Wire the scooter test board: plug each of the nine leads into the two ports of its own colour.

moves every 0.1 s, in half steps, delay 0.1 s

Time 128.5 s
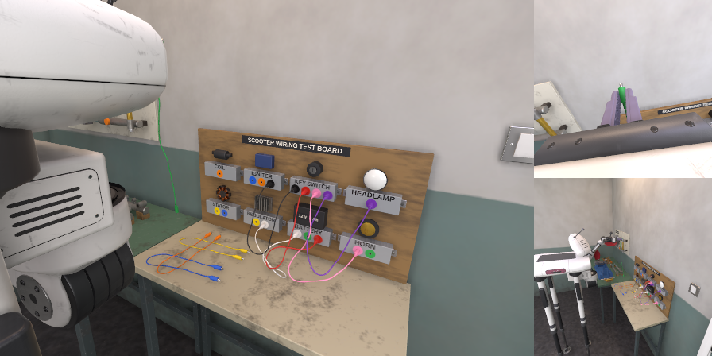C517 R422472466548503588588499452011e362537363

hold
hold
hold
hold
hold
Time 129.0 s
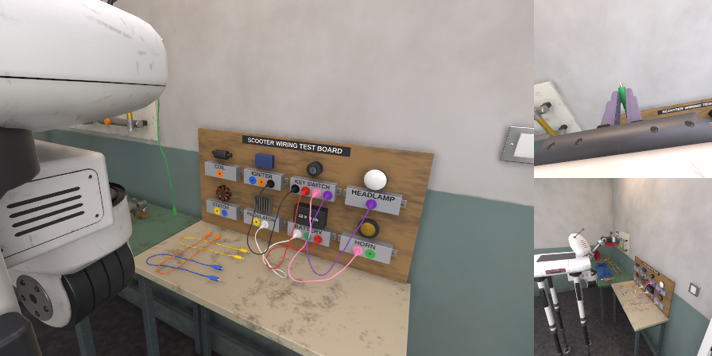C517 R422472466548503588588500452011e362537363

hold
hold
hold
hold
R517504491
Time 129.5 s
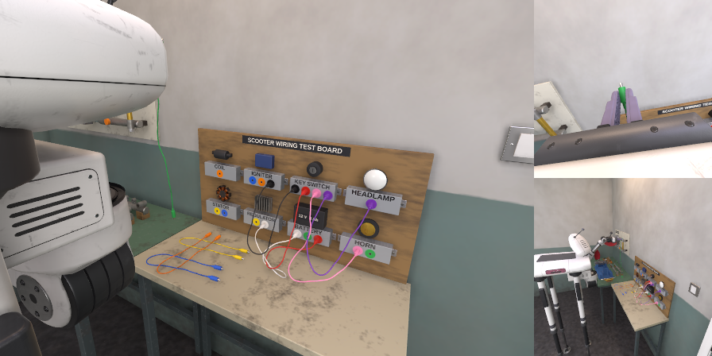C517 R422472466548503588588500452011e362537363

R537508480499500502500
R560510468e498480483
R580514459496500502500e500470479
R597518450496500502500e504466481
R606520446496500502500e509458484
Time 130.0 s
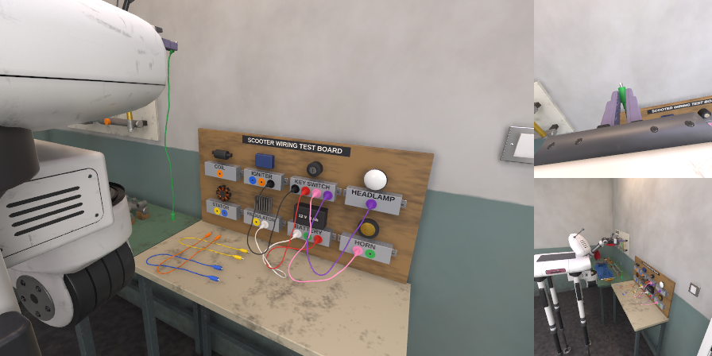C517 R437475458547505588588500452011e362533359

R607520444496500502500e516452489
R608518443496500502500e521456503
R610520444496502502500e530472536
R610520444496502502500e539486564
R607520444495500501500e552490581
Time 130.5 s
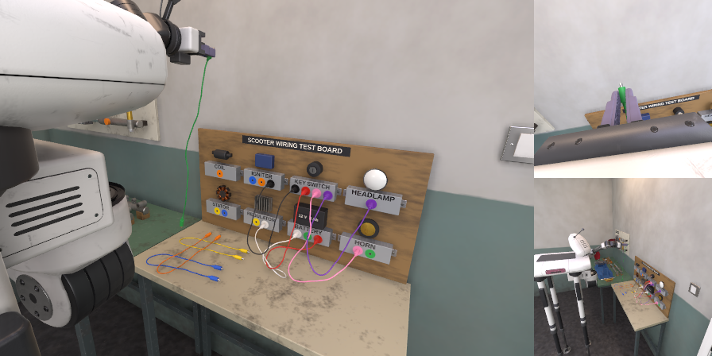C517 R466480443548508587588500452011e367523360

R606516442495500501500e570494599
R608516443495500504500e588498612
R607518444e608500612
R607518444496500502500e623498602
R605518443495500501500e631490581
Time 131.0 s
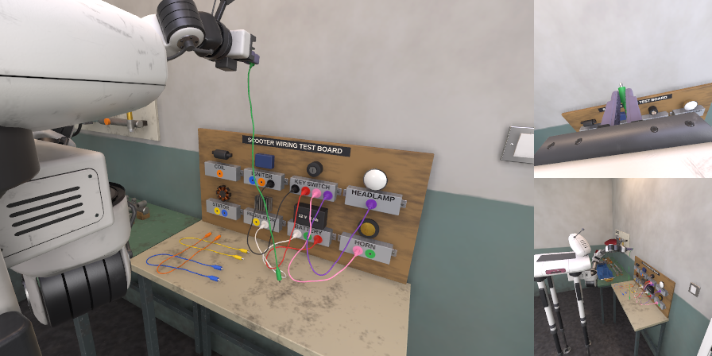C517 R499485425548513587588500452011e395521392

R608516443496500502500e626474553
R608516443496500502500e630472539
R608516443496500502500e624466522
R607518444496502502500e622468509
R601516446496502502500e619478503
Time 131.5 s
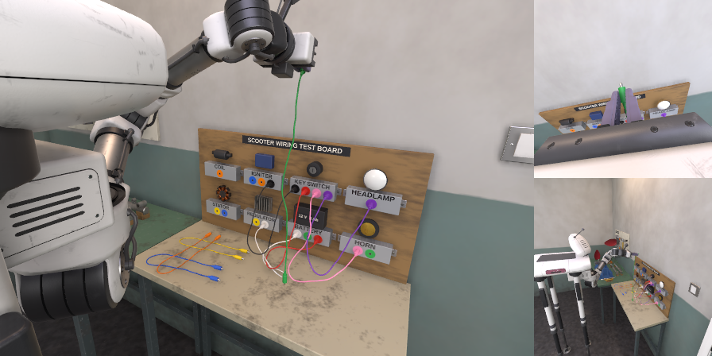C517 R526489411547517586588500452011e423515401

R593518448495502501500
R574532460491500504500
R553548473487500506500
R529572487482500510500
R510592499477502512500e517532519
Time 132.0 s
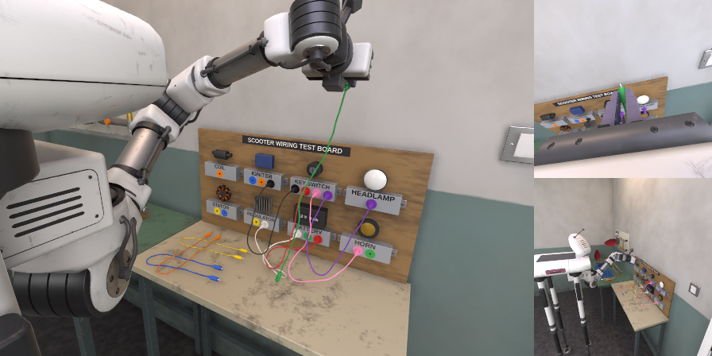C517 R546499400546527585588500452011e448510400

R499610509472502516500e504542525
R493618517469500517500e492542525
R486620524469500517500e480546526
R481618533469500517500e476558530
R479616536469500517500e476566530
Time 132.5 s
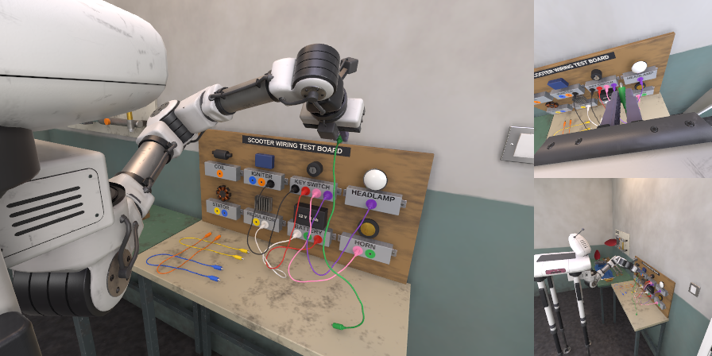C517 R545529404541554573587500451011e448521407

R478616538470500515500e471564525
R477616535472500516500e459540515
R477616535472500516500e459534511
R476614537476500514500e464552514
R477614540481500509500e469566514
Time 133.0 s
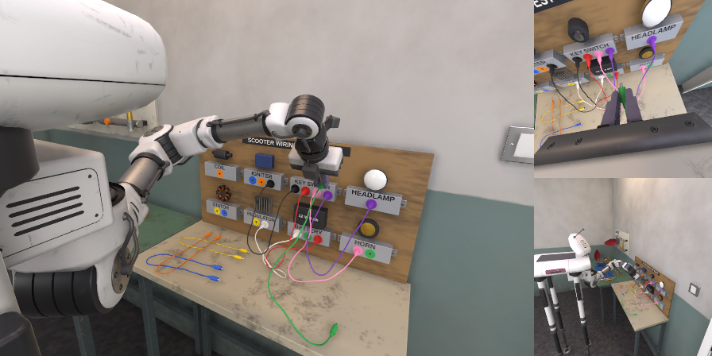C517 R538565415530578554587500451011e437539413

R481612544490500506500e468568511
R483608548e465564508
R488602556e467560504
R492596565e476570502
R498592575e483566502
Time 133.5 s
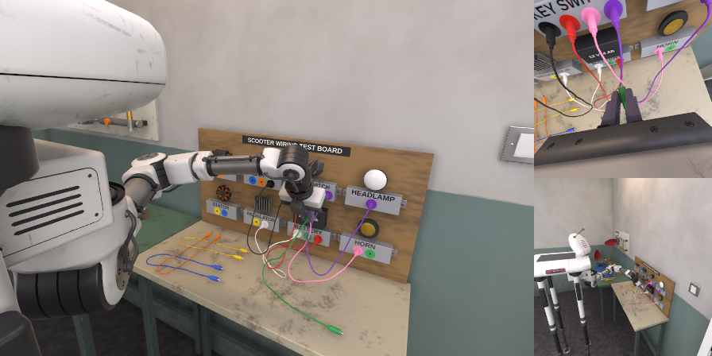C517 R534594429528582550587500451011e429557415

R504586581
R506572577
R508560570
R507542551e503518499
R505524531
